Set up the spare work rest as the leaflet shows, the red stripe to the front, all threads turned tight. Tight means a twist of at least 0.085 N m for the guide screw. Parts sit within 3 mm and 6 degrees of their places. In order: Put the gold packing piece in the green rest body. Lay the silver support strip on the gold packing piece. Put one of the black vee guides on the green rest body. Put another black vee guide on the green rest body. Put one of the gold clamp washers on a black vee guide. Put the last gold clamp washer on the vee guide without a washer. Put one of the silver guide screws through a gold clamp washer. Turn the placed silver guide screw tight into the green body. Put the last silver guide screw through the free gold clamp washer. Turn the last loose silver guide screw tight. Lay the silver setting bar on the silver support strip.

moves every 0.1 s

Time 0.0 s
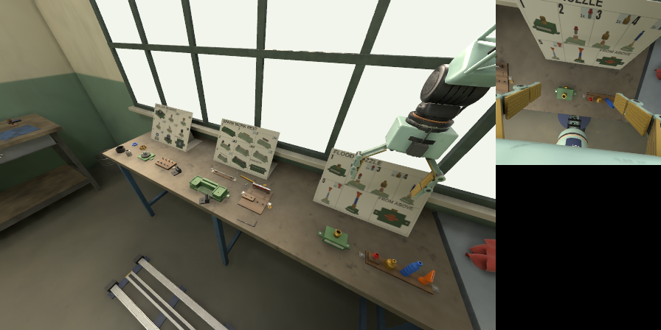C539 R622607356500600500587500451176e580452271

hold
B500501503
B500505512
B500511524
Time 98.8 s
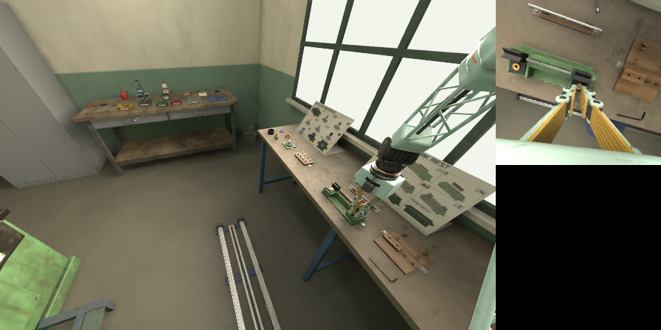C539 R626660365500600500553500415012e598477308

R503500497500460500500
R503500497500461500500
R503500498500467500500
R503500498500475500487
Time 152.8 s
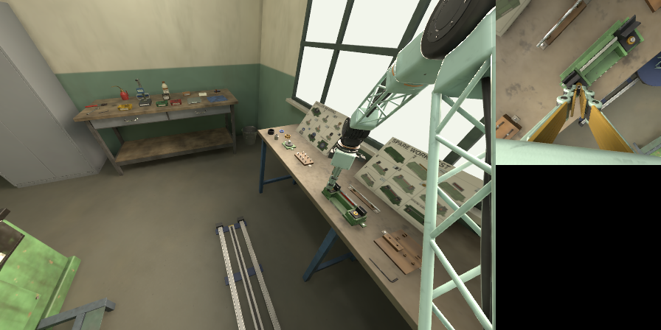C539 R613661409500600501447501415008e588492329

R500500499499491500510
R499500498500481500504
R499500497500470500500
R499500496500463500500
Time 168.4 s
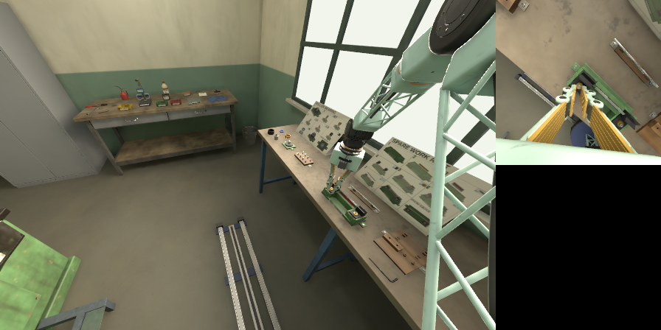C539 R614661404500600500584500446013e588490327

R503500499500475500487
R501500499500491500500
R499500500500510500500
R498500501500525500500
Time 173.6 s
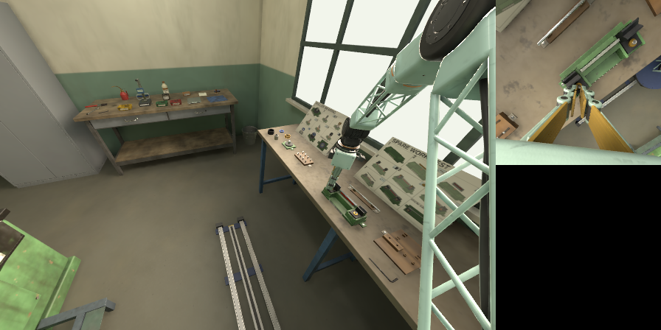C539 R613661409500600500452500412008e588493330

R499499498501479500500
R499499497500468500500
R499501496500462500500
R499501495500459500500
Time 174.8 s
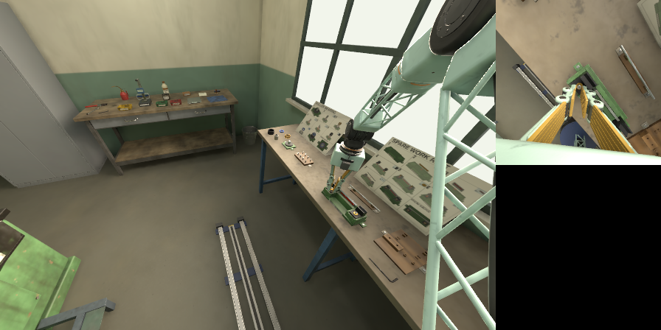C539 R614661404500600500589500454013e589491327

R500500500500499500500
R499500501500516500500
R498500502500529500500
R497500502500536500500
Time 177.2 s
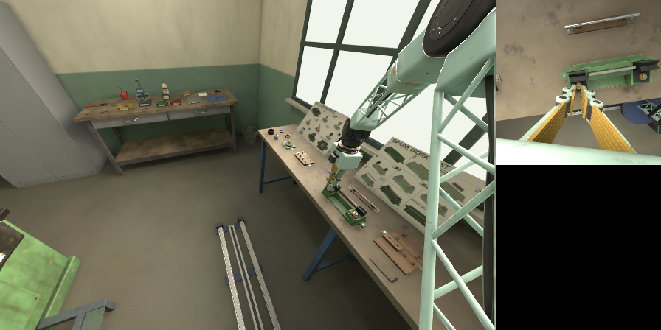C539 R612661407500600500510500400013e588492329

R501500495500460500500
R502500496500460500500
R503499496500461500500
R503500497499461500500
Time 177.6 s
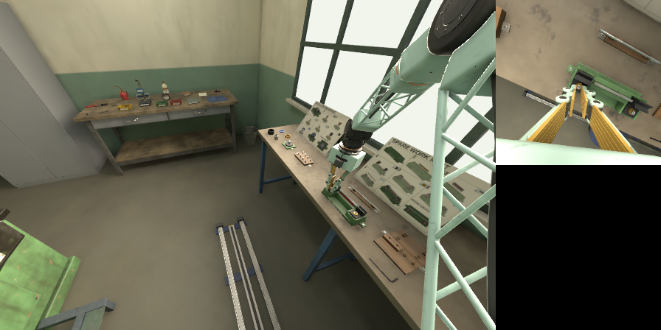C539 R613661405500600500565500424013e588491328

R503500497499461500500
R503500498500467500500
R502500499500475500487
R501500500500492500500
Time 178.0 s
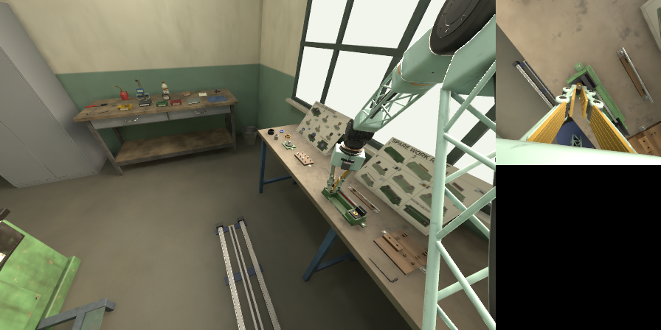C539 R614661404500600500592500460013e589491327

R499500500500510500500
R498499500500520500500
R498499501500522500500
R498499500500516500500
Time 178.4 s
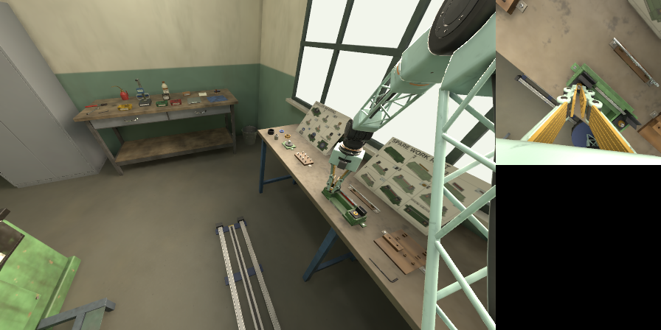C539 R614661405500600500578500437008e588491327

R499499500
hold
hold
R499499500500509500500
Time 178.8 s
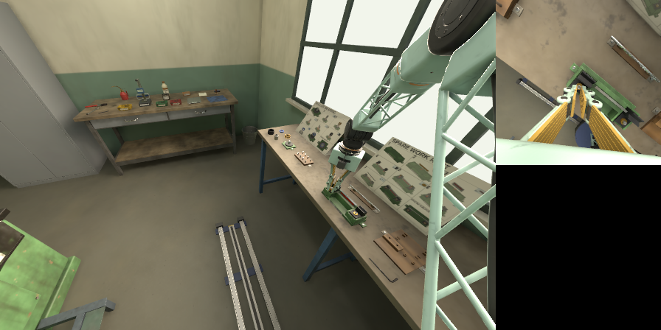C539 R613661405500600500575500434008e588491327

R499499501500517500500
R498499501500519500500
R498499501500518500500
R499499501500511501500
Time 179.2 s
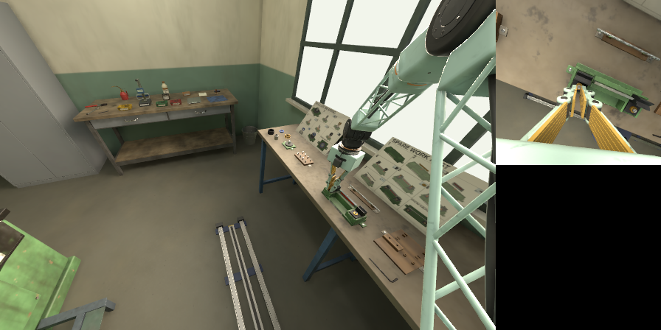C539 R613661405500600500554500416008e588491328

hold
hold
R499499500500508499500
R499499501500517499500
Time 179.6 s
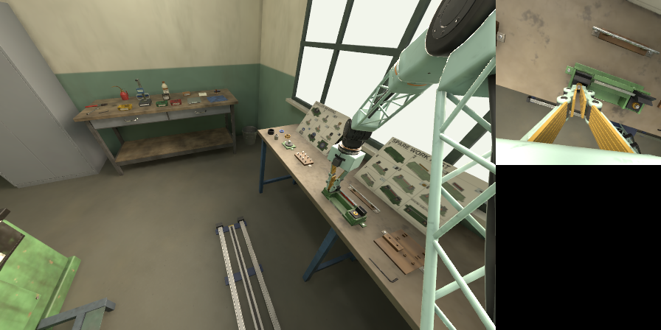C539 R613661406500600500546500411008e588491328

R499499502500520500500
R499499502500518501500
R499499501501511500500
hold
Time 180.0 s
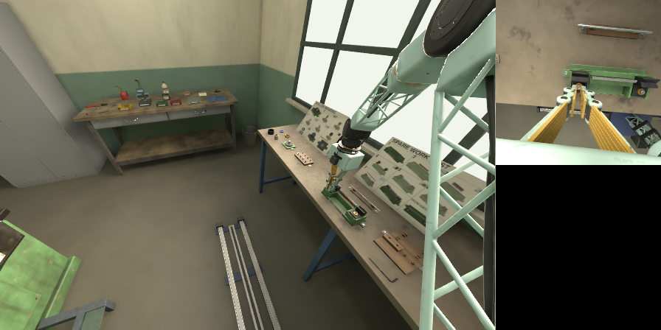C539 R613661406500600500526500403008e588492328

hold
R500499501499510501500
R499499502499522501500
R500499503500532500500
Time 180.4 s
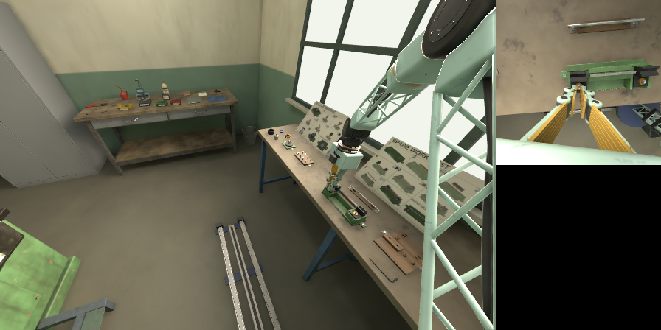C539 R612661407500600499504499400008e588492329

R500499504501537499500
R500499504501537500500
R501499503501532500500
R501499502501524500500
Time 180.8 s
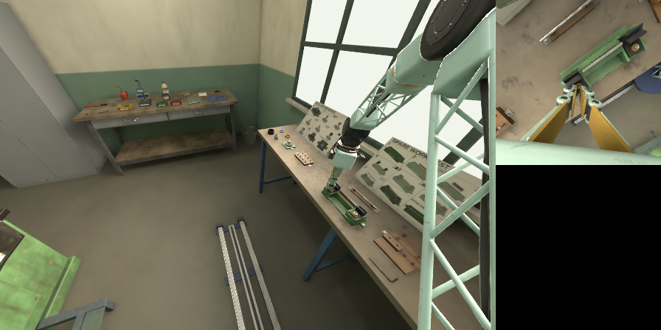C539 R613661408499600499453499412008e588493330

R500499501501513499500
hold
hold
R499499499500491500510
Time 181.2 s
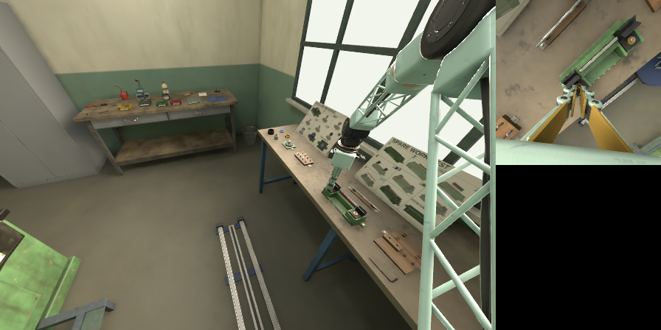C539 R613661409500600500447500415008e588492329

R499499498500480500504
R499499497500470500500
R499500496500463500500
R499501496499461500500
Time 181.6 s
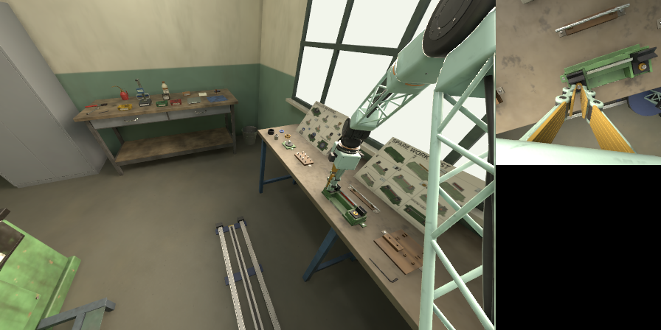C539 R612661407500600501495501400013e588492329

R500500496499460500500
R501500496500460500500
R502500495500460501500
R502500496500460500500
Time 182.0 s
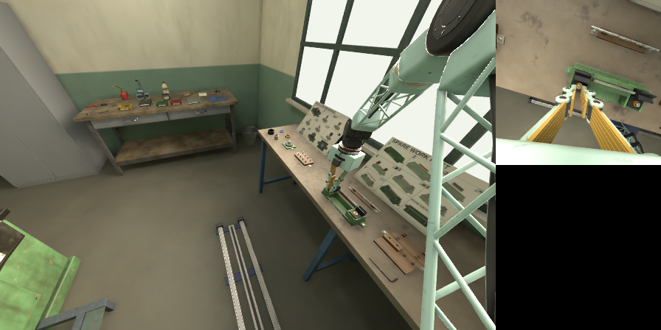C539 R613661406500600500547500412013e588491328

R503500497500461500500
R503499497500462500500
R504500498499467500500
R502500498499475500487
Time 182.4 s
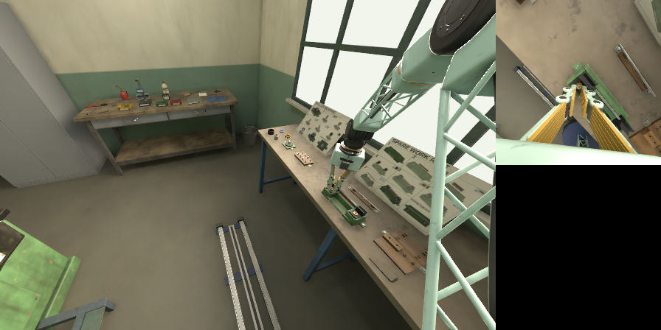C539 R614661404500600500589500455013e589491327

R501500500500492500500
R499500501500510500500
R498500501500520500500
R498500501500522500500
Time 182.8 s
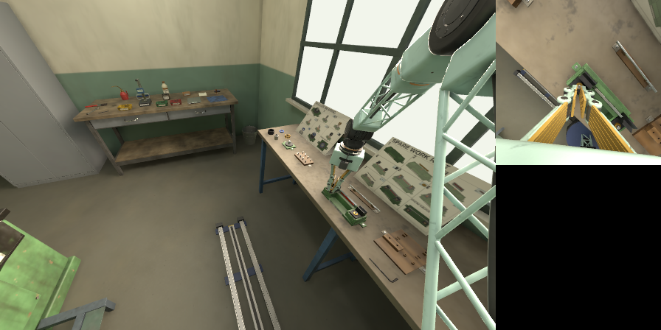C539 R614661404500600500584500446007e589491327

R499500501500515500500
R500500501500506500500
R500500500
hold
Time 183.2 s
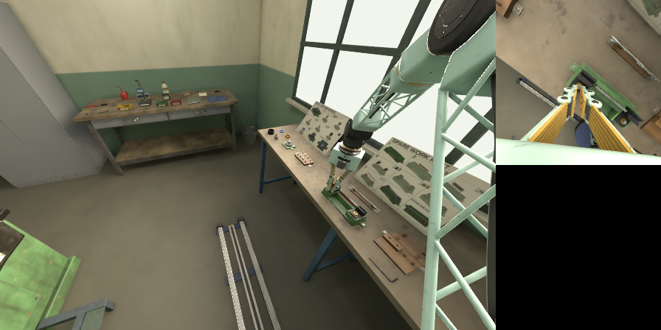C539 R613661405500600500576500435007e588491328

hold
R500500501500509500500
R499500502500520500500
R498500502500526500500
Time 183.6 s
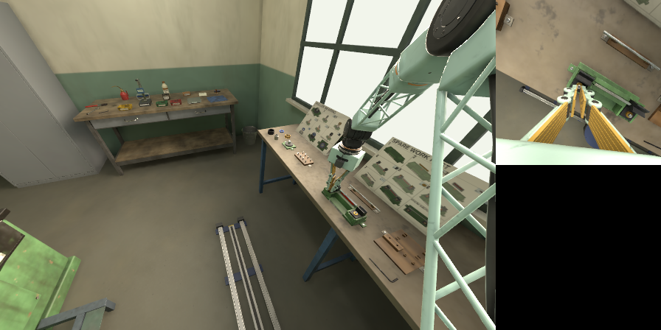C539 R613661405500600499561499421007e588491328

R498500502501526500500
R499500502501518500500
R500500501501508501500
hold
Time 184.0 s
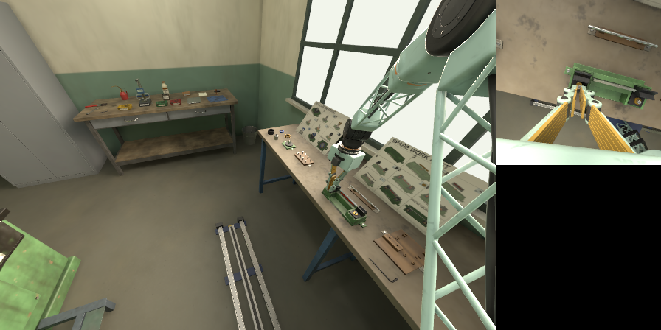C539 R613661406499600500542501409007e588491328

R500500500500500500500
hold
hold
R500500501500508500500
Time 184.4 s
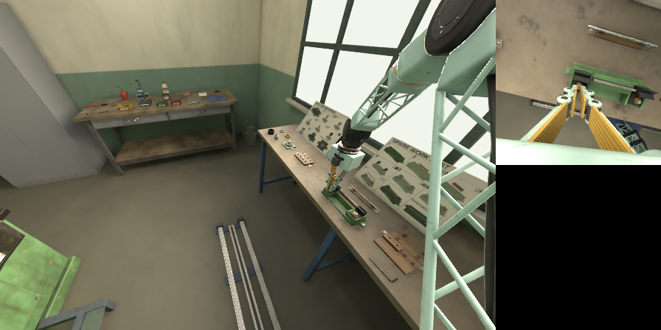C539 R613661406500600500541500409007e588491328

R500500502500519500500
R500500503500525500500
R500500503501527500500
R500500502501519500500
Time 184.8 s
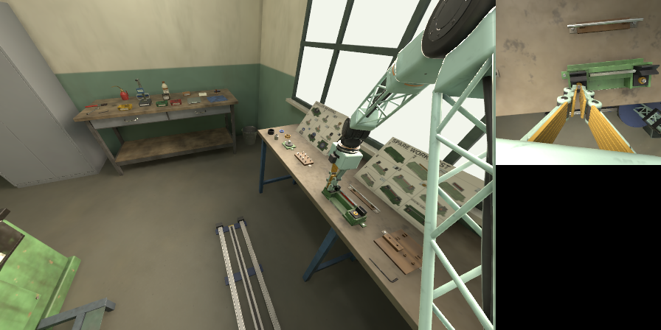C539 R612661407500600499505499400007e588492329

R500500501501507500500
R500500500501501500500
hold
hold
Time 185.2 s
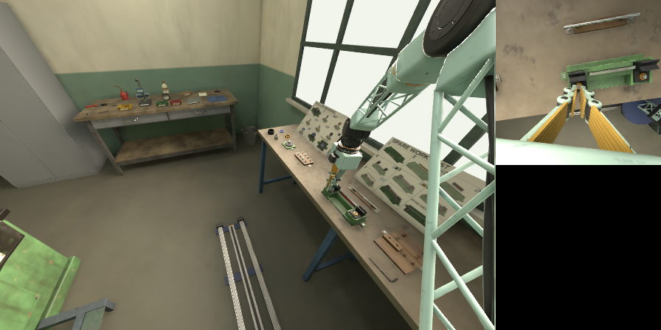C539 R612661407500600500502500400007e588491329

R500500501500506500500
R500500501500513500500
R501500502500523500500
R501500503500533500500
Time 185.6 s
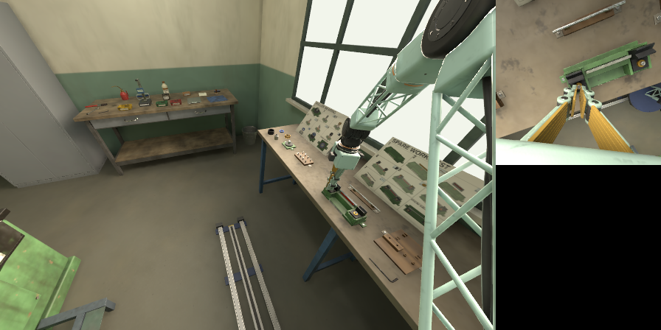C539 R612661408500600500475500403007e588492329

R501500503500531500500
R501500502501523500500
R501500501501514500500
hold
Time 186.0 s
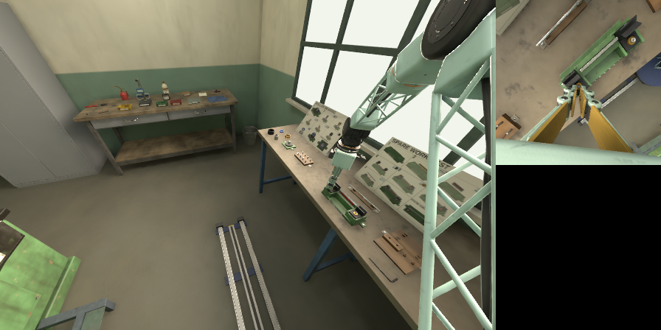C539 R613661409499600500447500415007e588492329

hold
R500500499500491499510
R499500498500481499505
R499500497500471500500
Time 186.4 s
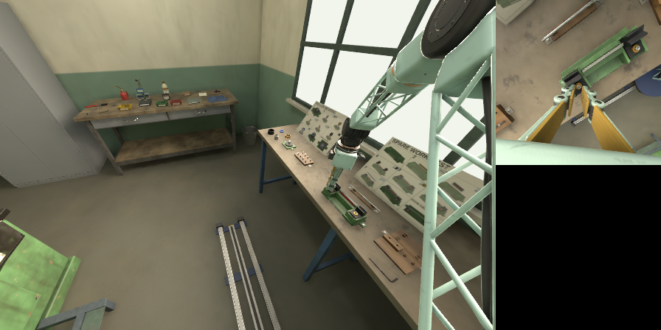C539 R613661408500600500465501406014e588492329

R499501496500463500500
R499500496500460500500
R500500496500460500500
R501500496499460500500
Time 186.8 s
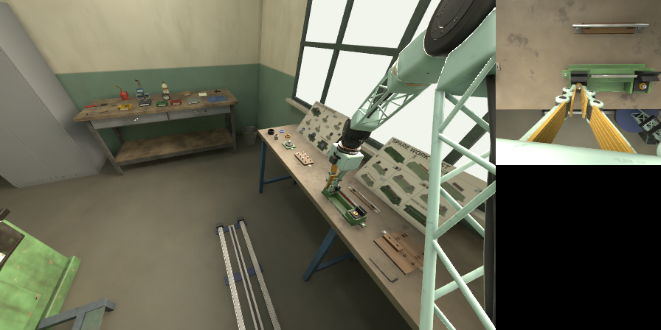C539 R612661406500600501525500403013e588491328

R502500496499460500500
R502499496500460500500
R503500497500461500500
R503500497500462500500
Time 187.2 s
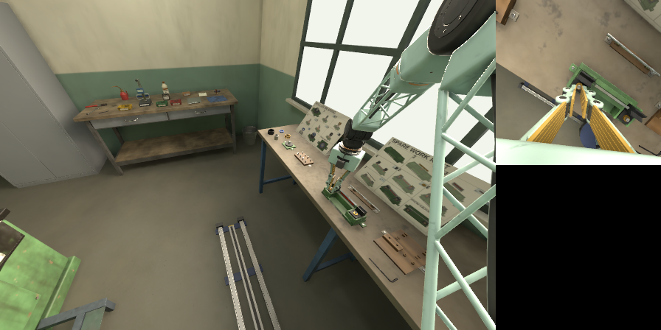C539 R613661405500600500576500435013e588491328

R503500498500467500500
R503499498500475500487
R501500499499492500500
R499501500499510500500
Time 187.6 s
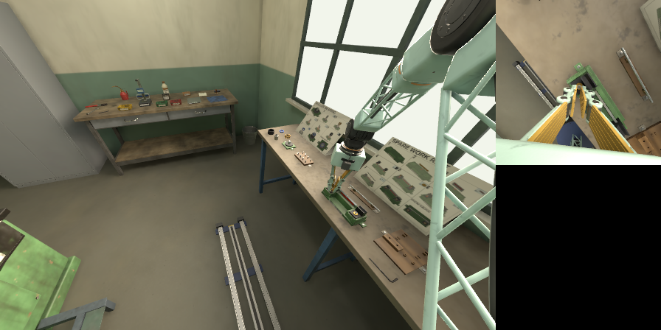C539 R614661404500600500590500456009e589490327

R498501501500519500500
R498501501500522500500
R498501501500516500500
R499501500500507500500
